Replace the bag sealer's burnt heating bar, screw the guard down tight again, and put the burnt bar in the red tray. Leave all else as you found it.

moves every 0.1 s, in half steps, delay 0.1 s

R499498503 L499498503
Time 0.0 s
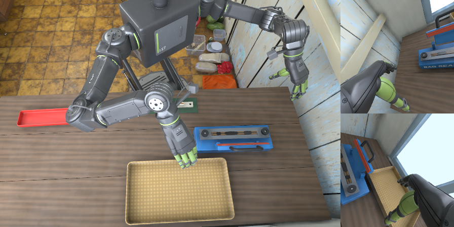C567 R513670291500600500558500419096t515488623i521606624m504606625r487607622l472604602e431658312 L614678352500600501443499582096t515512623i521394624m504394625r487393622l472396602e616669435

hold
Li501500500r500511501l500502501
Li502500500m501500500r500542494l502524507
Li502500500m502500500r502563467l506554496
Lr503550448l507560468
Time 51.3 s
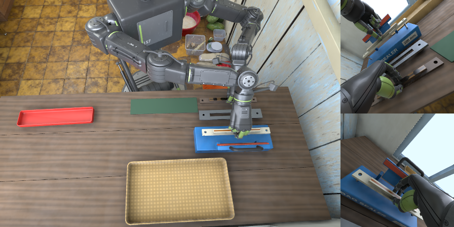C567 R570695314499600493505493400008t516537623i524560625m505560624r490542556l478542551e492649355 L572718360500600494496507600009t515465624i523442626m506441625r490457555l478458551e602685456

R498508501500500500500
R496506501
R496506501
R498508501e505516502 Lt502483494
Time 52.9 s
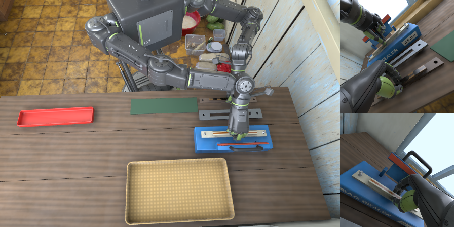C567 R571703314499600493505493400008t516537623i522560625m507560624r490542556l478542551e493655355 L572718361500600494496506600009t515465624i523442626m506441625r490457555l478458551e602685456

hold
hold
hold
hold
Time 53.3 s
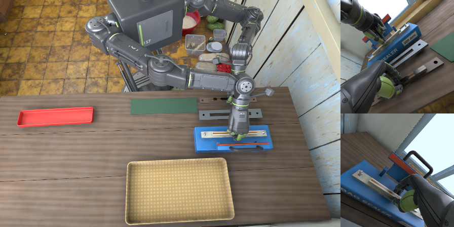C567 R571703314499600494505494400008t516537623i522560625m507560624r490542556l478542551e493655355 L572718360500600494496506600009t515465624i523442626m506441625r490457555l478458551e602685456

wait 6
R496498501
R496502501
R496504501
R498504501
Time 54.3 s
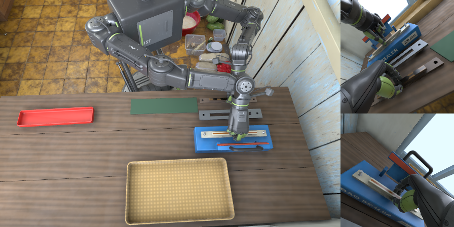C567 R570703314499600493505493400008t516537623i522560625m507560624r490542556l478542551e493655355 L572717361500600494496506600009t515466624i523442626m506441625r490457555l478458551e602685456

R498502501
hold
hold
hold
hold
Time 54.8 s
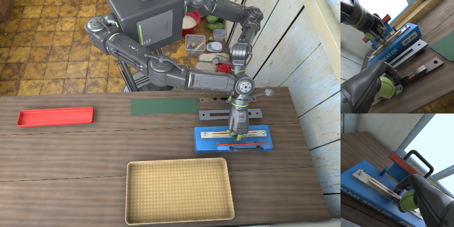C567 R571704314499600493505493400008t516537623i522560625m507560624r490542556l478542551e493655355 L572717361500600494496506600009t515465624i523442626m506441625r490457555l478458551e602685456

R497502499
R497502497
R499502498
R501502502
R497502503t503532483i499483493 Li499510496m500508497
R495502504
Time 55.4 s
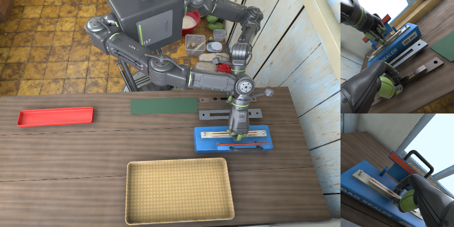C567 R571704314499600493504493400008t515537623i521560625m507560624r490542556l478542551e494655356 L572717361500600494496506600009t515466624i523442626m506441625r490457555l478458551e602685456

R494502502
R494502500 Lt501485495
L498498501
R498502501
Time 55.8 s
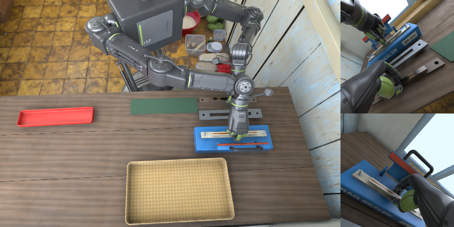C567 R570704314499600493505493400008t516537623i523560625m507560624r490542556l478542551e493655355 L572717360500600494496506600009t515466624i524442625m507441625r490457555l478458551e602685456

Rt502531484i498484493
hold
Lt501485495i498508497m499507497
Lt502486495
Lt502485495
Lt502484495i498509497
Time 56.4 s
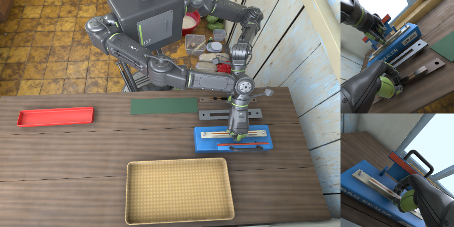C567 R570704314499600493504493400008t516537623i523560625m507560624r490542556l478542551e493655355 L572717360500600494496506600009t514466624i524442625m506441625r490457555l478458551e602685456

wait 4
Lt502486496
hold
hold
Lt502488496i499508497m500506497
Rt503531484i498484494m498483491 Li499507497
Lt502489497
Li499507498
Lt502485495i498509497m499507497
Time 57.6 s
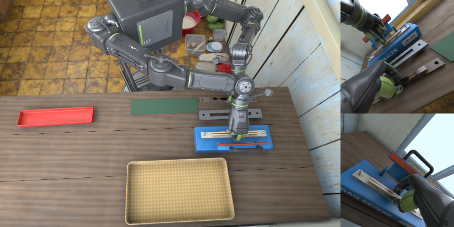C567 R570704314499600493504493400008t516537623i524560625m507560624r490542556l478542551e493655355 L572717360500600494496506600009t515466624i524442625m506441625r490457555l478458551e602685456

Lt502483494
R497504499t503530485i497485494m498484492 Lt502485495
R499504496 Lt502487496
hold
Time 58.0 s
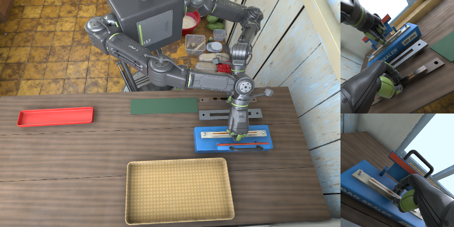C567 R571704314499600493505493400008t516537623i524560625m506560624r490542556l478542551e493655355 L572717361500600494496506600009t515466624i523442625m506441625r490457555l478458551e602685456

R500504500 Lt502486495
R501504504
R498504507
R494504507 Lt502485495
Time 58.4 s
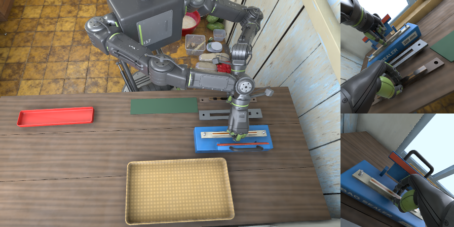C567 R571704314499600493504493400008t515537623i523560625m505560624r490542556l478542551e494655356 L572717360500600494496506600009t515466624i523442625m506441625r490457555l478458551e602685456

R490504502 Lt502483495m500508497
R492504501 Lt502483494i499510496
R496504500
R498504501 Lt502485495i498509497
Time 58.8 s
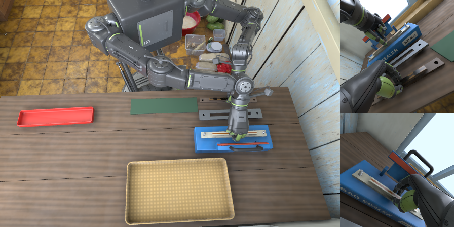C567 R570704314499600493505493400008t516537623i523560625m506560624r490542556l478542551e492655354 L573717360500600494496506600009t515466624i524442625m506441626r490457555l478458551e602685456

Lt502486496m500507497
Lt502487496i498508497
Lt502488496m500506497
Lt502489496i499507497
Lt502490497m499505498
Lt502487496
Lt502482494i498509497m499508497
Lt503480493i498510497m499509496
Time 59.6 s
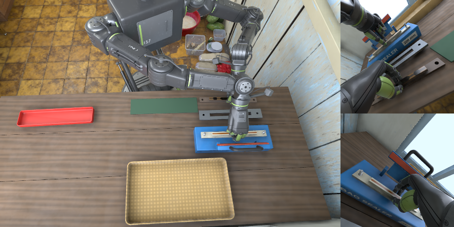C567 R570704314499600493505493400008t516537623i523560625m506560624r490542556l478542551e493655355 L572717360500600494496506600009t515466624i524442625m506441626r490457555l478458551e602685456

Lt503479492i498511496
Lt503481493
Lt502483494i498510496
Lt502484495m500508497
Lt502485495i498509497
Lm500507497
Lt502486496
Lt502487496i499508497m500506497
Lt502488496
Lt502489497i499507498m500505498
hold
R498496501
Lt501488496
hold
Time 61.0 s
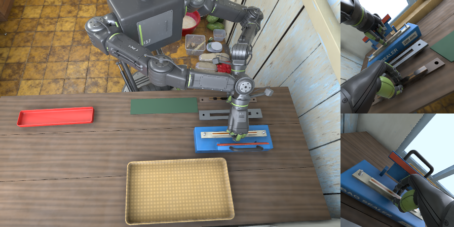C567 R571704314499600493505493400008t516537623i523560625m505560624r490542556l478542551e493655355 L572717360500600494496506600010t515467624i524443626m506442626r490457555l478458551e602685456

hold
R496500501t503527487i498486494m500485492 Lt501489497i499506498
R496504501t501513495i499493498m500493497 Lt501495499i499503499m500502499
R496506501t500499500i500501500m499500500 Lt500501500i500499500m500499500
R496502501t500498500i500503500m499503500 L497496499t500502500i500497500m500497500
R497490503t500496500i500505500m500504500 L497482499t500504500i500495500m500496500
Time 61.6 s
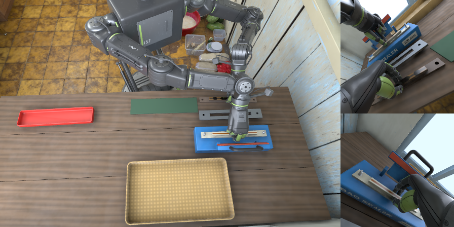C567 R571704314499600493505493400011t516535623i523561625m505561624r490542556l478542551e493655355 L572717361500600494496506600012t515468624i524441626m506440626r490457555l478458551e602685456

R492472507t499485500i500513500m500513500r500498502l500499501 L498464501t500513500i500486500m500487500r500501502l500501501
R475460514t499476501i500519501m500521501r500498506l501498505 L498452501t500521500i500478500m500479500r500502506l501503503
R452456519t499481501m501515501r500500505l500499504 L502450499t500516500r500502504l501502506
R429462526t500490501r500500503l501498504 L507452495r500503504l501501503
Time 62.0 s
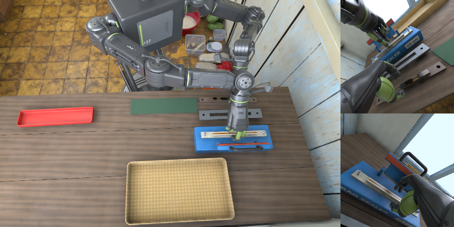C567 R567698316499600493505493400045t515518624i523578626m505578625r490540560l478540554e490652352 L573710360500600494496506600046t514484625i524423626m506423626r490458559l478460553e603683455

R419472534r500500502l501498503 L517456489r500502504l500500502
R423492545502500499500r500500502l501499503 L541472477502500499500l500500502
R434514556504500499500r500500502 L562488467504500500500
R449530561506500500500r500500502 L576500459504500500500r500500502
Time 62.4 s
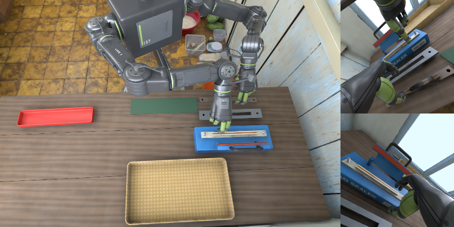C567 R550696326500600494505494400055t515512624i523582626m506581625r490541563l479539558e473647338 L582703356500600495496505600056t514489624i524418626m506418626r490461564l478460557e603680450

R462538560508500499500r500500502l500500501 L581508455504500500500i500501500l500500502
R467538558506500500500r500500502l500500501 L577512456504500499500r500499501
R469536553506500500500l500500501 L571512461504500499500r500499501
R477526539r500499501e497498499 L553508470l501500501
